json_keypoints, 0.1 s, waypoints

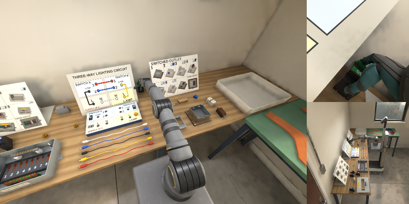R 780 -4 52, 29 8 -95, 95 -8 29, 69, tips 13 0 105, 18 87 105, 3 76 106. Base. Camera 16 133 682, 64 -22 -74, -32 -95 0
{"arm": {"points": [745.0, -13.2, 166.6, 737.8, -0.8, 39.4, 822.7, -7.5, 65.0], "thumb": [12.9, -0.1, 104.5], "index": [17.8, 86.9, 105.0], "middle": [3.0, 76.0, 105.6]}, "base": [0.0, 0.0, 0.000]}

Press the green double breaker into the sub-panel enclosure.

{"arm": {"points": [746.0, -14.7, 167.0, 751.8, -2.4, 44.2, 807.9, -6.9, 60.4], "thumb": [13.9, 26.3, 102.5], "index": [17.3, 70.2, 107.6], "middle": [3.6, 67.1, 104.1]}, "base": [0.5, -0.8, 0.000]}
